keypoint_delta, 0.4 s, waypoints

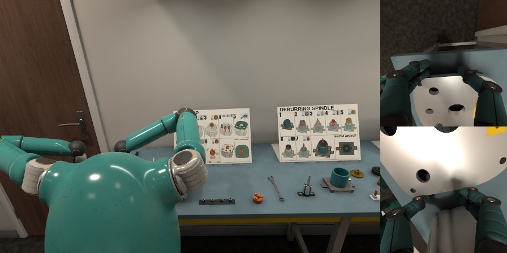R -309 794 906, 5 100 0, 20 -1 98, 52, tips 0 -35 146, 12 34 147, -12 34 147. L -535 792 917, -4 100 -1, 16 1 99, 54, tips 0 36 145, 12 -34 147, -12 -35 146. Base. Camera 828, -3 46 89, 100 6 0

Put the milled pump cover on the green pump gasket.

R493445499495500498497500507t500498500i500497499m500500500 L506447500503500496504501505t500500500i500500500m500503500 B500500500
